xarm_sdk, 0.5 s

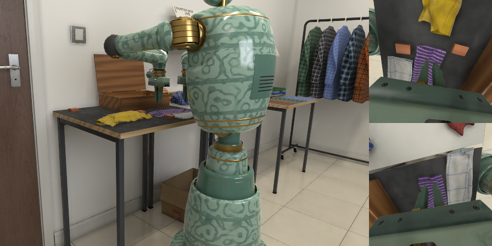R 400 -172 878, -1 0 -100, -100 0 1, 14. L 407 40 879, 0 0 -100, 100 -1 0, 11. Base. Camera -647 1052 1094, 64 -74 -22, -75 -66 4
right.set_servo_cartesian([400.1, -172.4, 877.5, 179.3, 0.0, -89.8])
right.set_gripper_position(108)
left.set_servo_cartesian([406.7, 40.3, 878.6, -179.8, -0.1, 89.6])
left.set_gripper_position(82)
base.move(0.0, 0.0, 0.0)

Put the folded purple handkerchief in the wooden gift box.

right.set_servo_cartesian([403.4, -162.7, 852.3, 179.3, 0.0, -89.8])
right.set_gripper_position(316)
left.set_servo_cartesian([405.7, 41.3, 853.1, -179.8, -0.1, 89.6])
left.set_gripper_position(314)
base.move(0.2, 0.2, 0.0)
